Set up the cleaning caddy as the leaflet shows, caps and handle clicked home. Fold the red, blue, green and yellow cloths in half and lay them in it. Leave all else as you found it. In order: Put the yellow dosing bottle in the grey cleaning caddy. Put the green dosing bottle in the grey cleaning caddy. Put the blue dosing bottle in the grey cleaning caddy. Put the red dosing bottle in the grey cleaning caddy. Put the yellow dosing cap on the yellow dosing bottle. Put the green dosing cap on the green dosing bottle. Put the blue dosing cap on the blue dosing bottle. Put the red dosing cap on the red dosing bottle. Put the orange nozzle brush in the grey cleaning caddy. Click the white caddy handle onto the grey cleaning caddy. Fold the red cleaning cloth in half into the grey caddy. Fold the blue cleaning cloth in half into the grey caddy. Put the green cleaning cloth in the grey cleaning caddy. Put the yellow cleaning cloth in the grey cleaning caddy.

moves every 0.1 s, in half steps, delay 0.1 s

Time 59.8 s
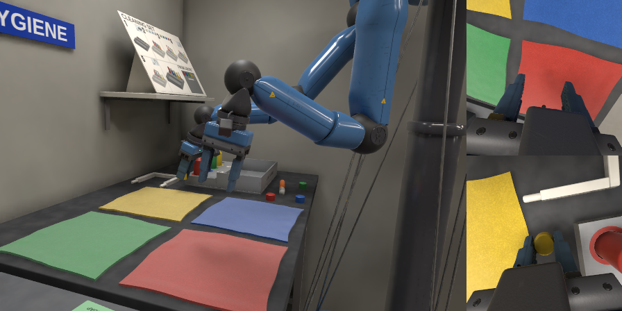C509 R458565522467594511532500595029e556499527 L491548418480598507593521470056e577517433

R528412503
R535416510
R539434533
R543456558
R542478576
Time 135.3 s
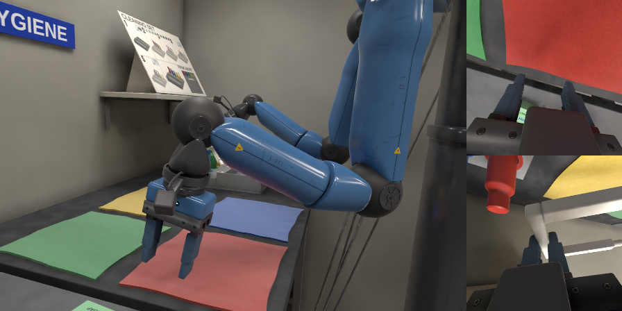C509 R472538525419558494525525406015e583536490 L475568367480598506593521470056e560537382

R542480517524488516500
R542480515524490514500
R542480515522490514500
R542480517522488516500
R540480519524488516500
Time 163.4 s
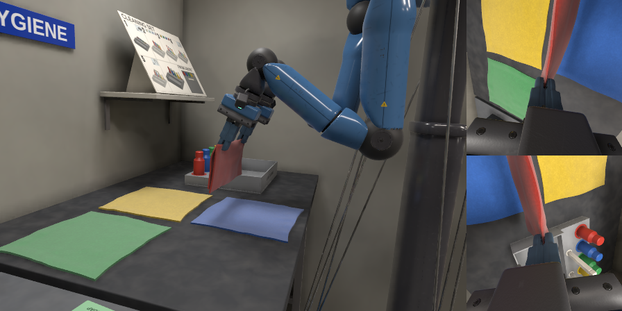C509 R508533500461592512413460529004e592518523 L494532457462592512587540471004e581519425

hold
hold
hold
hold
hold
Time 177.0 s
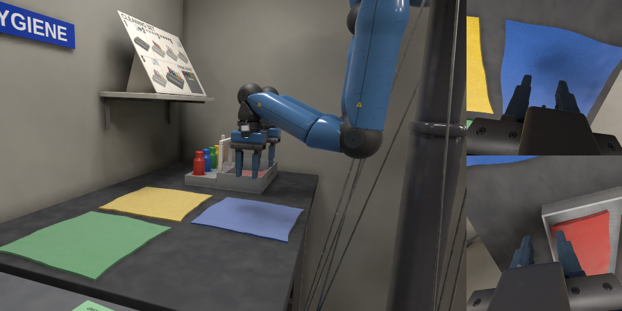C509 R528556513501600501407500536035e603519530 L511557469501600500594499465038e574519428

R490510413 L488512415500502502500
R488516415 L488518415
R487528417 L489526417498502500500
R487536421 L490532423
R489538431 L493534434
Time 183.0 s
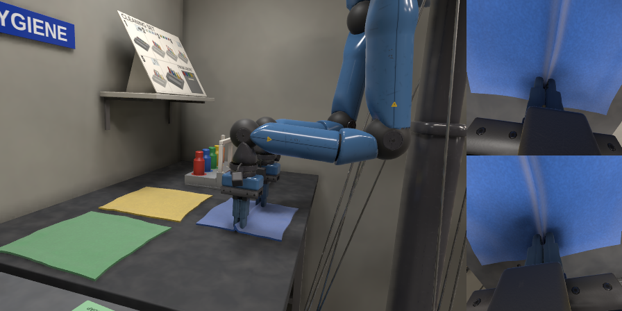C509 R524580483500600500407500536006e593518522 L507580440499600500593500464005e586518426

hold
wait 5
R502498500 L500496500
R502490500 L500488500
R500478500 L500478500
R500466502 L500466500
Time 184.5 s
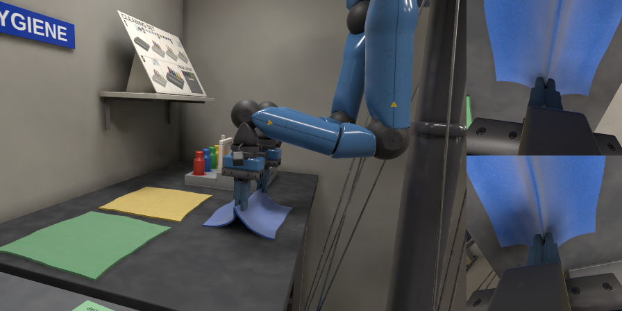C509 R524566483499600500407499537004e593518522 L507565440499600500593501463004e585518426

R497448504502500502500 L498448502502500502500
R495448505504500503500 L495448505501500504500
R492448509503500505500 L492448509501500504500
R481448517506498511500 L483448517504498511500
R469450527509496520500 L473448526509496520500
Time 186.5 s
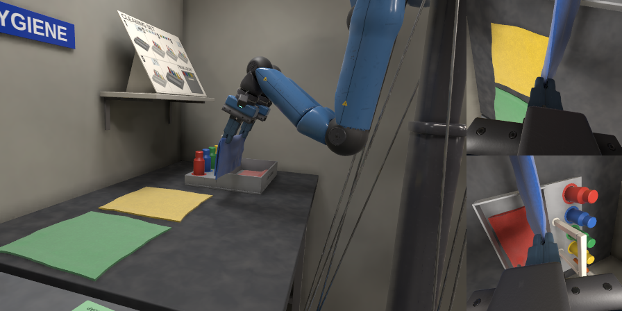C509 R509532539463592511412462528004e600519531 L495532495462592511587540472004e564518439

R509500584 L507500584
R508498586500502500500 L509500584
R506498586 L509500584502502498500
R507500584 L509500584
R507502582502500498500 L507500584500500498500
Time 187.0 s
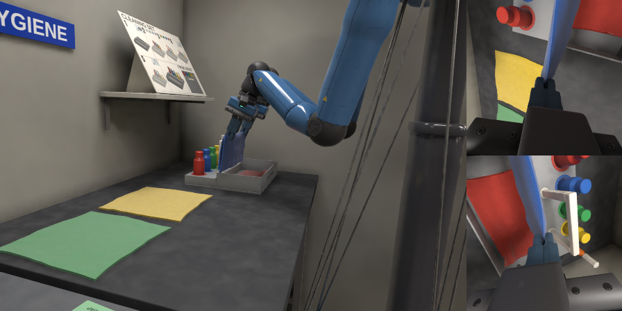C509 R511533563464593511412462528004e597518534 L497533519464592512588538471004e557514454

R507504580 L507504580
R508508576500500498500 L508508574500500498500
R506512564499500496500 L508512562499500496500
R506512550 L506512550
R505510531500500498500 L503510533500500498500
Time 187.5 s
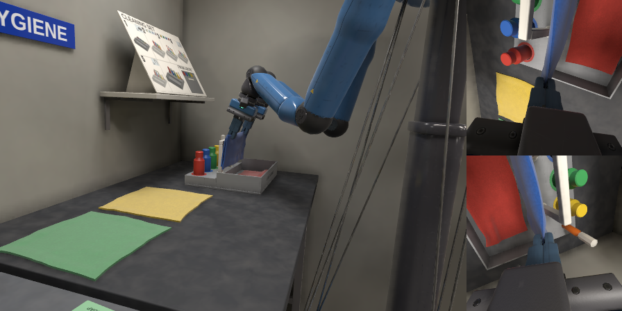C509 R513535583466594510411465528004e592517540 L499535539466594510589535471004e554508467

R503506517500500498500 L503506519
R501502508
hold
hold
hold
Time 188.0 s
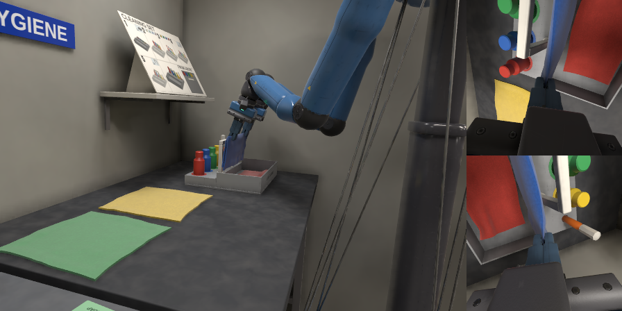C509 R513536587467594510410466528004e591517541 L500536543467594510589535471004e553507469

hold
hold
R502504498 L500504500
R505512497 L502512498
R507524497 L505524497
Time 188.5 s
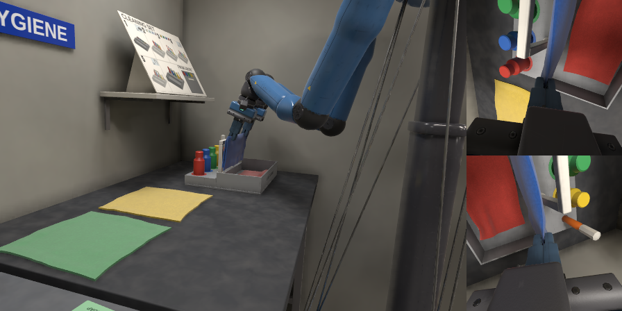C509 R513538587467594510410466529004e592517541 L500538543467594510589535471004e553507469

R511534498 L507534497500500498500
R513540496 L511540498
R515540494500502500500 L515542496
R517538495500502498500 L517538495500500498500
R519532493501500496500 L519532493501500496500
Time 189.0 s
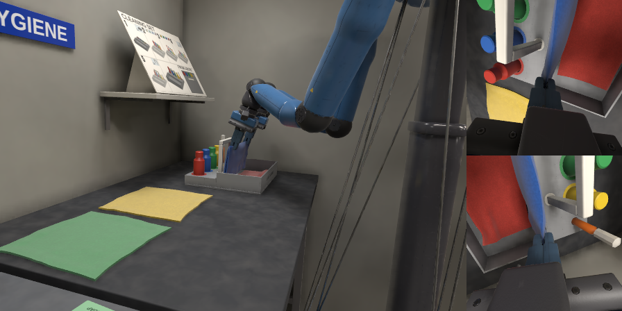C509 R517548586468594511410466529004e598518537 L503548542468594510590533471004e556509465

R524530492499500494500 L524530492499500494500
R526528492497500493500 L526528490497500493500
R528530490497500491500 L528528490497500491500
R530530491498500489500 L530530491498500489500
R530528491498500489500 L528530490498500489500
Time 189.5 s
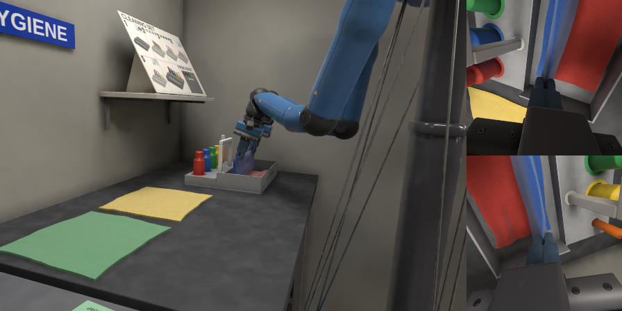C509 R524556583475596509408473530004e603519534 L510556539475596508592526470004e558511462

R530528491496500489500 L528528488496500489500
R528528490496500489500 L528528488496500489500
R528528490496500487500 L528528490496500487500
R528528490496500485500 L528528492496500485500
R526528492494500485500 L526526490494500485500
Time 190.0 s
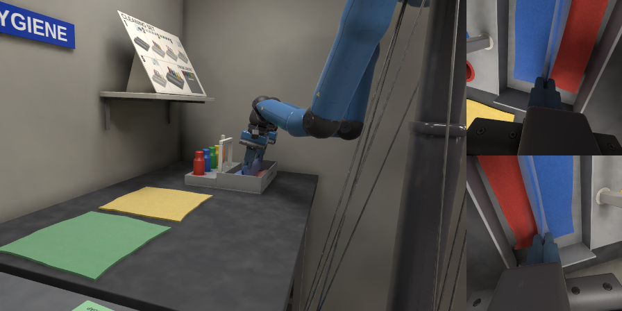C509 R531563581484599506406483530004e605519532 L517564537484599506594517470004e559512461

R526526492494500485500 L526526490494500485500
R524524492494500485500 L524524492494500485500
R519518493496500485500 L517518493496500487500
R513514496496500487500 L513514496496500487500
R509508497497500491500 L509510497498500489500
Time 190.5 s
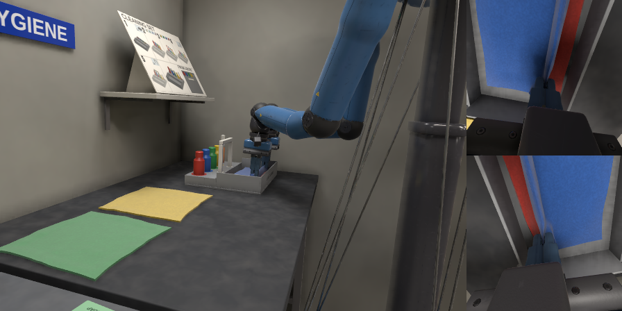C509 R537570579497600502405497531004e604519533 L523570535497600501595504469004e558511462

R504506499499500496500 L504506499499500494500
R502502498498500498500 L502502498498500498500
hold
hold
hold
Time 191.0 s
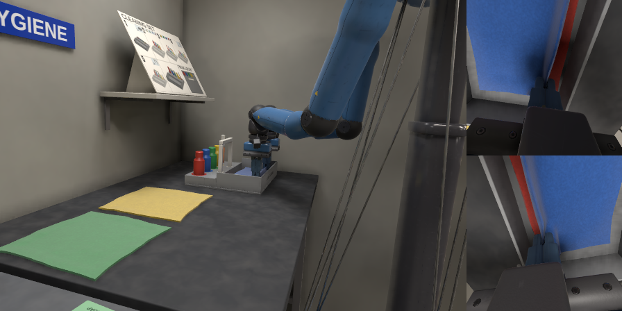C509 R538571579500600500405500531004e604519533 L524571535500600500595500469004e558511462

hold
R500500500500500500512 L500500500500500500512
hold
hold
hold
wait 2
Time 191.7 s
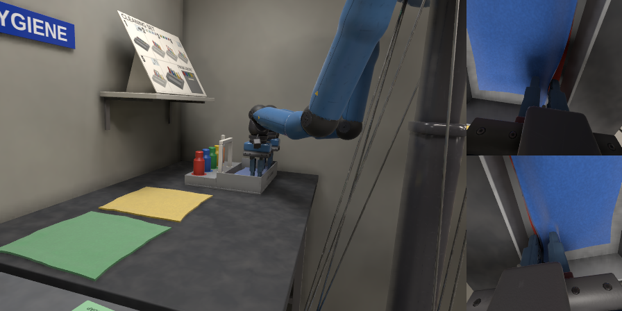C509 R538571579500600500405500531016e604519533 L524571535500600500595500469016e558511462

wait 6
R500496500 L500496500
R500492500 L500490500
R500484500 L500484500
R500476500 L502478498
R500472500 L500472500
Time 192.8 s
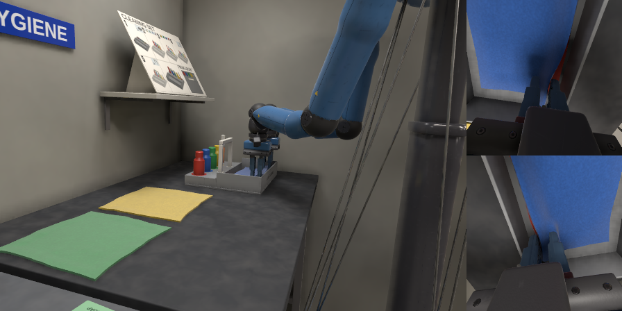C509 R538569579500600500405500531016e603519533 L524569535500600500595500469016e558511462

R500468500500500500505 L500468500500500500505
R496462497 L496460497
R495458495500500500510 L495456493500500500510
R493458493 L493458493
R493462493 L493462493
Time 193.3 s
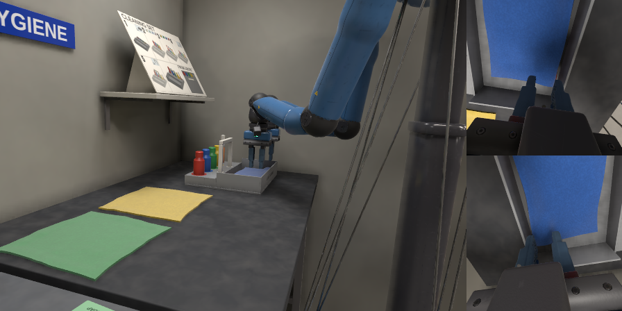C509 R537557578500600500405500531026e601519534 L523557534500600500595500469026e557511462

R495472493 L495472495
R496482497 L496484497
R498492500 L498492500
R500498500500500500503 L498498500500500500503
L500500500
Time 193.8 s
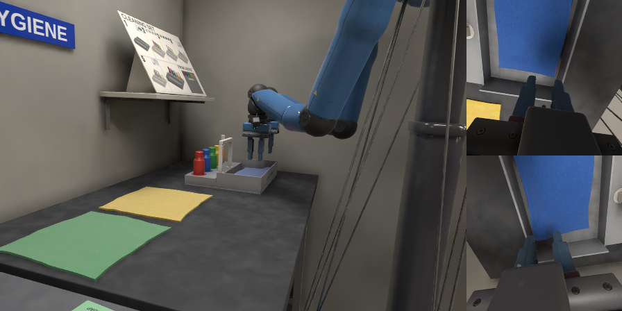C509 R536553577500600500405500531026e600519535 L522553533500600500595500469026e557511463

hold
hold
hold
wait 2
B501503503
B503513510
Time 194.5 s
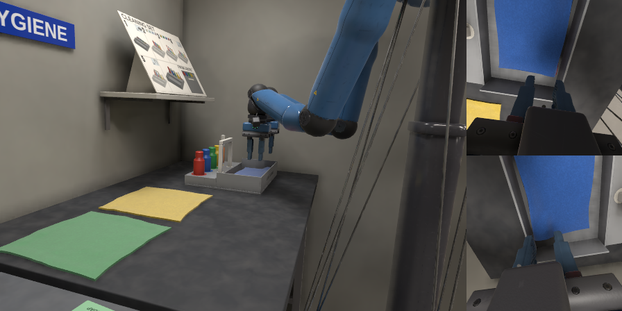C509 R536553577500600500405500531029e600519535 L522553533500600500595500469029e556510462

B507527520
B510540530
B512550538
B512556542
B512556543
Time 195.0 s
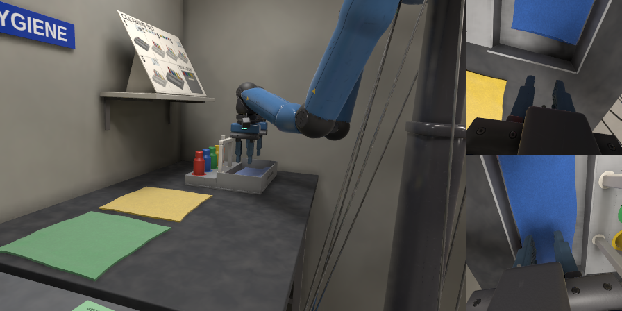C509 R515553552500600500402500521029e581519513 L506553506500600500598500479029e547510436

B512553541
B510545535
B508535527
B505522518
hold
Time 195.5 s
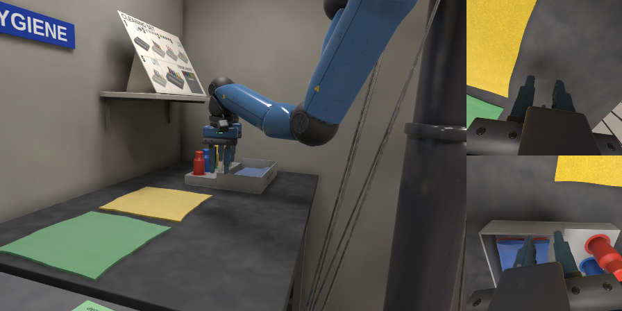C509 R494553515500600501400500508029e565519490 L490553469500600501600500492029e540511409

hold
hold
hold
hold
hold
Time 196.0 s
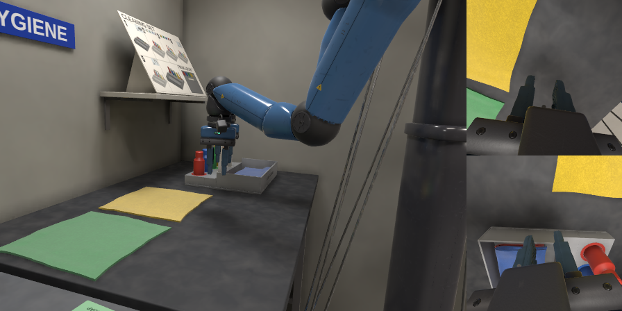C509 R493553516500600500400500507029e565519490 L490553469500600500600500493029e541510409

hold
hold
hold
hold
R495498493 L493498493
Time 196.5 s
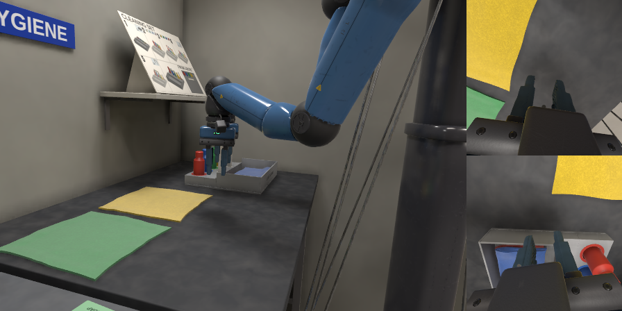C509 R493553515500600500400500507029e565519489 L490553468500600500600500493029e540511408

R485498479500502500500 L483498481500502500500
R474496463500504500500 L467498464500504500500
R461496451500504500500 L455496452500504500500
R451494439500506500500 L444496444500506500500
R446494432500508500503 L437496437500508500503
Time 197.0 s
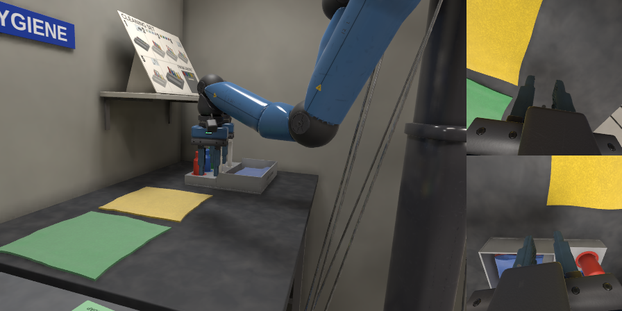C509 R486552506500600500400500510029e560518489 L482552460500600500600500490029e537511405

R444492430500508500500 L434494433500506500500
R445492428498506500500 L434494433498506500500
R445494428498506502500 L434494433498508502500
R444494430500508502500 L434494433500508502500
R444492430500508500500 L434494433500506500500
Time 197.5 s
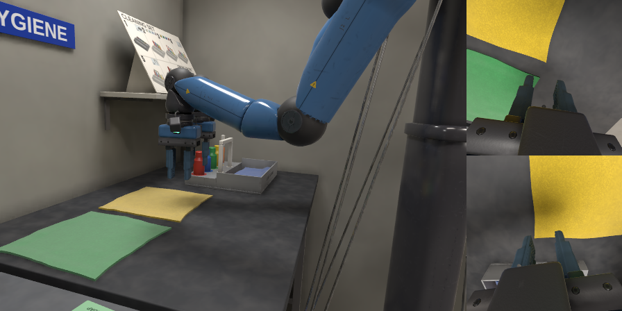C509 R471551486500600500401500517032e546515486 L463551441500600500599500483032e529509400

R445492428498506500503 L434494433500506500503
R445494428498506502500 L434494434500508502500
R444494430500506502500 L434494434498508502500
R446492431500508500500 L434492433498506500500
R447492429500508500500 L434492433500506500500
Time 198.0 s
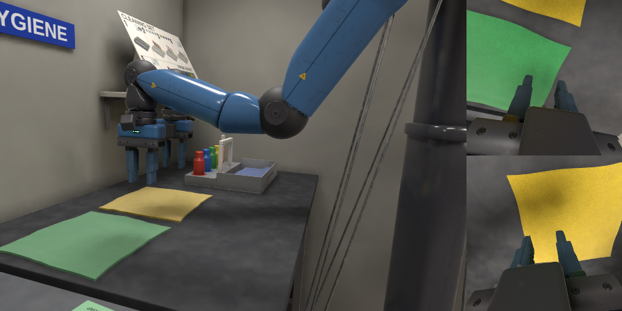C509 R456549467500600501403500523035e531508479 L445550423500600500597500476035e518504395

R445492428498506502500 L434494433500508502500
R444492430498506502503 L434494433500508502503
R444492430500506500500 L434494434500506502500
R446492431500506500504 L436494435500506500504
R451492437500506502500 L443494440498506500500
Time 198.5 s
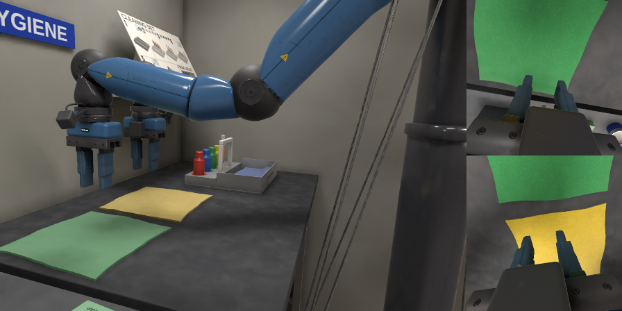C509 R441547447501600500404500530039e515496468 L427548404500600500595500470039e504494389

R458494447500506502500 L451494450498506502500
R472496463 L465494466
R483496479498502502500 L479496480
R493496491 L491496490
hold
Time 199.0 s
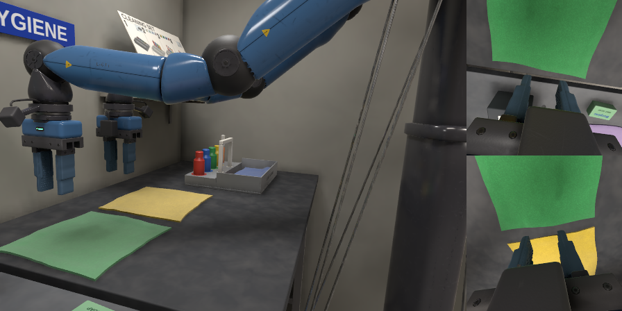C509 R432546436500600500406500533039e508487463 L417547393500600500594500467039e496487386

hold
hold
R500502500 L500502500
R500510500e500508500 L500510500e500510500
R500522500e500524500 L502524500e500526500
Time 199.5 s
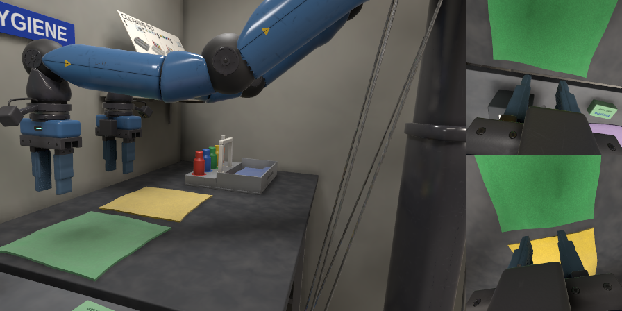C509 R432547436500600500406500533039e508487463 L417548393500600499594500467039e496488386

R500538502e500536500 L502538500e500538500
R500548502e500540500 L500548500e500540500
R500548500e500540500 L500546500e498540500
R500542500e500540500 L500540500e500540500
R500538500e500540500 L500540500e500540500
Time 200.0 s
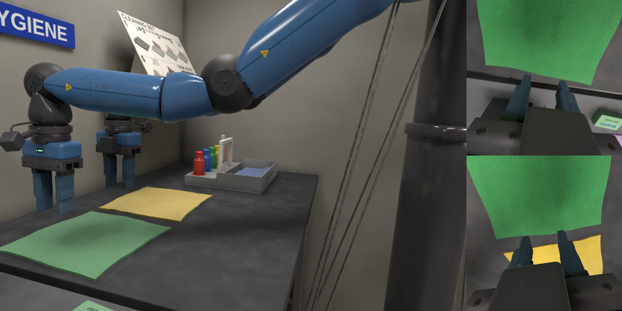C509 R432559436500600500406500533039e508498463 L417559393500600499594500467039e496498386

R502538500e500540500 L500540500e500540500
R502536500e500540500 L500536500e500540500
R500528500e500540500 L500526500e500540500
R500512500e500526500 L500512500e500528500
hold
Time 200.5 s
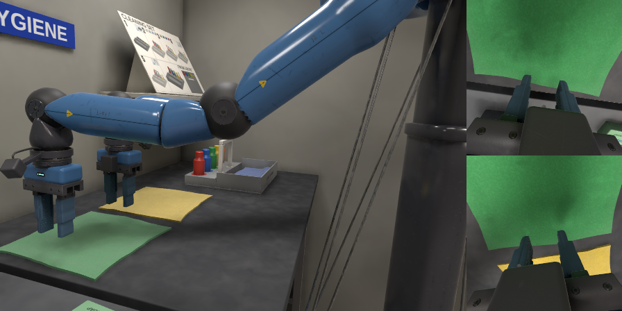C509 R432568436500600500406500533039e508508463 L417568393500600499594500467039e496509386

hold
hold
L502500500
hold
R500506500 L500504500
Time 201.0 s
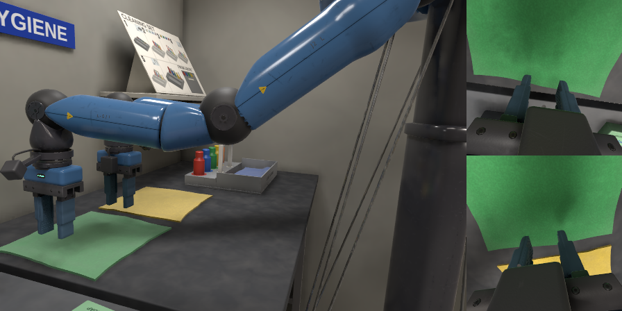C509 R432568436500600500406500533039e508508463 L417568393500600499594500467039e497508386

R500510502 L500510502502502500500
R501518504500502500500 L500518502
R503526507 L499524504500502500500
R503536507500502500500 L499530504500502500500
R501538506500502500500 L499534504500502500500
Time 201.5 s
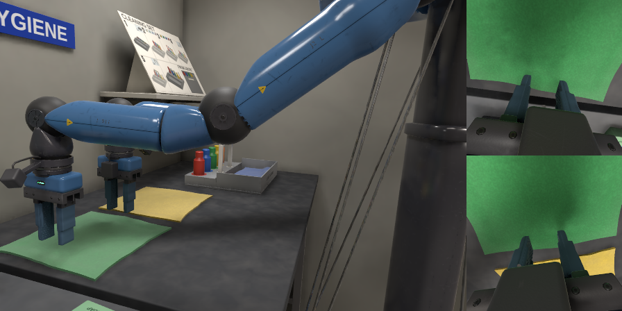C509 R433574437500600500406500535039e508508464 L417574394500600500594500465039e496508386

R501530506 L499530504
R502520502 L500520502
R502514500 L500512500
R500508500 L500508500
R500504500 L500506500
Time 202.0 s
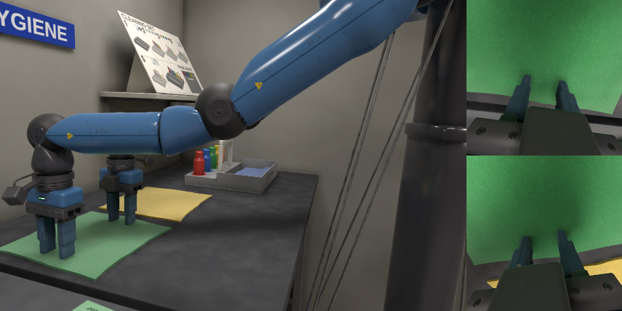C509 R433579438500600500406500535039e507508464 L416579395500600500594500465039e495506386

R500504500
L500504500
hold
hold
R500504500500500498495 L500504500500500500495
hold
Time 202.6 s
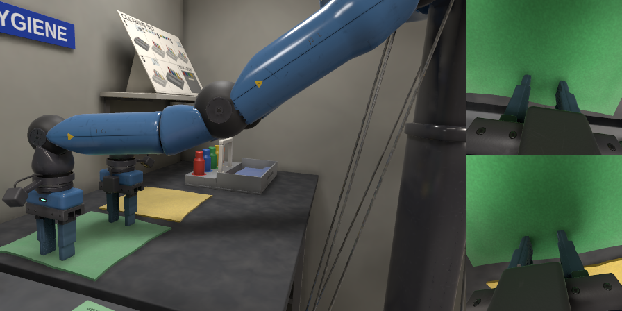C509 R433580438500600500406500535039e507507464 L416580395500600500594500465039e494506386

hold
hold
hold
hold
hold
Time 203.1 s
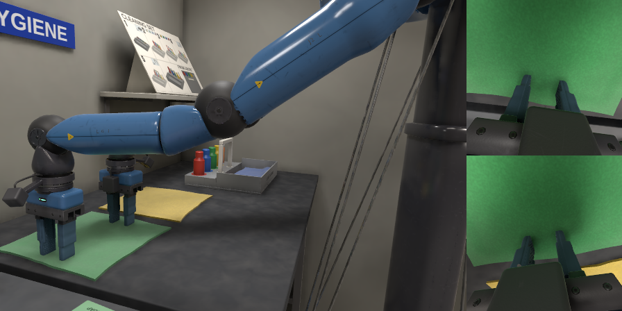C509 R433580438500600500406500535035e507507464 L416580395500600500594500465035e494506386

hold
hold
hold
R500504500500500500495 L500504500500500498495
hold
hold
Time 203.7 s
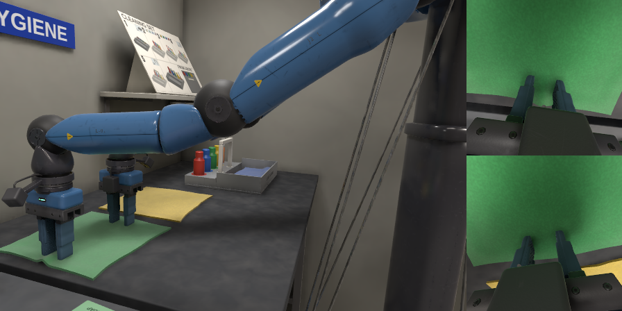C509 R433580438500600500406500535034e507507464 L416580395500600500594500465030e494505386

hold
hold
hold
R500504500500500500495 L502504500500500500494
hold
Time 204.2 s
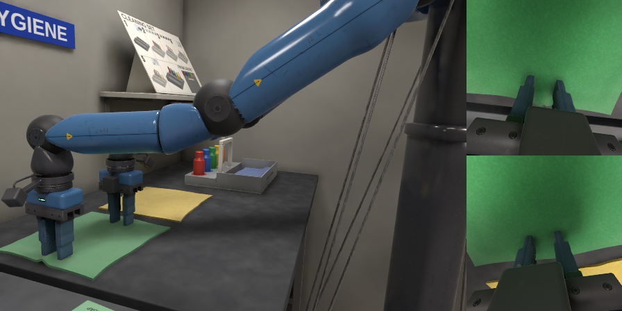C509 R433580438500600500406500535025e507507464 L416580395500600500594500465030e494505386

hold
hold
hold
hold
R502504500500500500494 L500504500500500500496
hold
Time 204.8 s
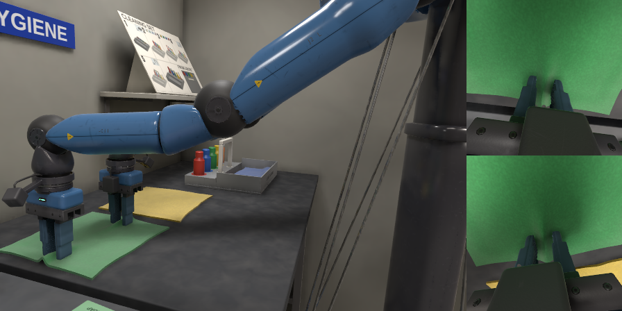C509 R433580438500600500406500535025e507507464 L416580395500600500594500465021e494506386

hold
hold
R500504500
hold
R500504500500500500496 L502504500500500500494
hold
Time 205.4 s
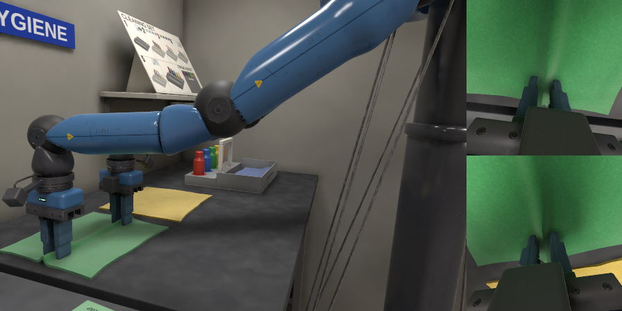C509 R433580438500600500406500535016e507507464 L416580395500600500594500465021e494506386

hold
hold
hold
hold
hold
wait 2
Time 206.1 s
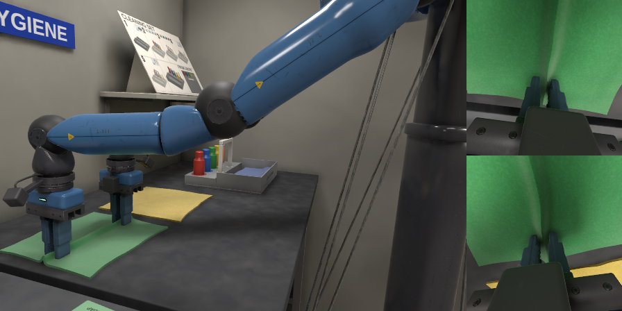C509 R433580438500600500406500535016e507507464 L416580395500600500594500465015e495506386

hold
R500504500500500500495 L500504500500500498496
hold
hold
hold
R502504500500500498494 L500504498500500500494
